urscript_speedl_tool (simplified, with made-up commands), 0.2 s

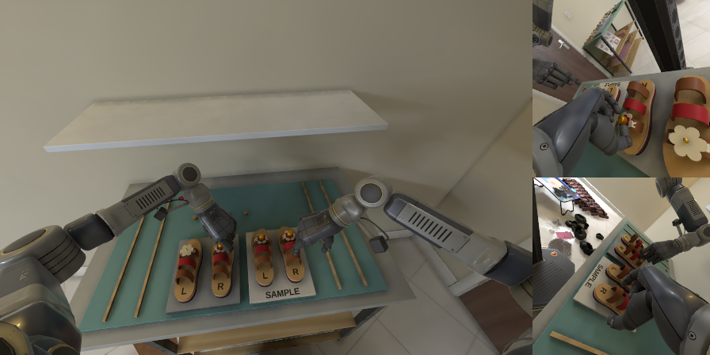R 119 530 277, 0 100 0, -99 0 -12, 43, tips 15 7 125, 15 87 125, 7 43 74, -10 40 66, -22 39 59. L -134 582 320, 6 100 -4, -76 7 65, 13, tips 19 -27 107, 17 -67 108, 7 -43 69, -10 -41 60, -22 -40 55. Base. Camera 669, 0 68 73, 100 0 0

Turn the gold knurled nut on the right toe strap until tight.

right: speedl(in_tool([0.000, 0.000, 0.000, 0.00, 0.00, 0.00]), a=5)
right: rq_move(142)
right: set_thumb([0.000, 0.000, 0.000])
right: set_index([0.000, 0.000, 0.000])
right: set_middle([0.000, 0.000, 0.000])
right: set_ring([0.000, 0.000, 0.000])
right: set_little([0.000, 0.000, 0.000])
left: speedl(in_tool([0.001, 0.003, -0.003, 0.01, -0.04, -0.51]), a=5)
left: rq_move(220)
left: set_thumb([-0.007, -0.001, 0.001])
left: set_index([0.000, 0.000, 0.000])
left: set_middle([0.000, 0.000, 0.009])
left: set_ring([0.000, 0.003, 0.026])
left: set_little([0.007, 0.012, 0.013])
set_base([0.000, 0.000, 0.00])
